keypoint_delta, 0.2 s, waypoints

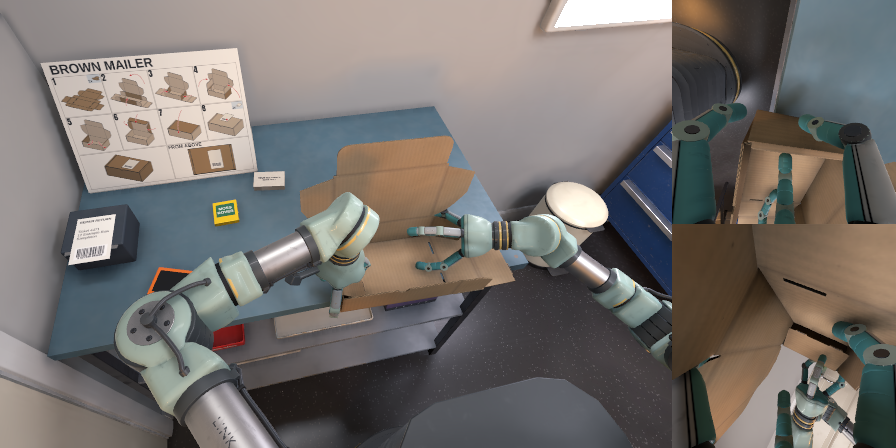R 214 677 463, -92 34 18, -21 -5 -98, 120, tips 0 -68 146, 58 34 147, -59 34 147. L 29 681 346, -3 100 9, -83 -8 56, 67, tips 0 28 147, 47 -27 146, -37 -19 147. Base. Camera 1544, 4 81 59, 100 -4 0

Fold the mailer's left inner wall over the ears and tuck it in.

R501515499507501524497507481t500501501i540503483m500500500 L491513523524505496489496472t500488500i500500500m498497499 B500500500
